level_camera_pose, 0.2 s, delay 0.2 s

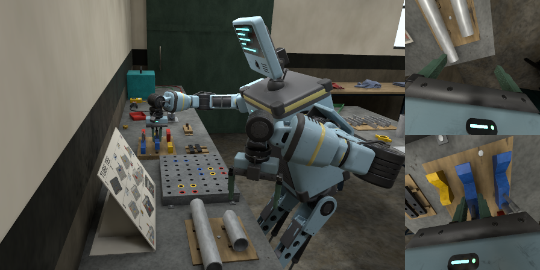R -222 571 1561, 0 100 0, -99 0 -15, 24. L 153 435 743, 0 100 0, 95 0 -32, 110. Base. Camera 649, 1 33 95, 100 -4 0
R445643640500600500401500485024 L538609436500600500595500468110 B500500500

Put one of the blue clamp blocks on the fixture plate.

R456630627500600500401500484000
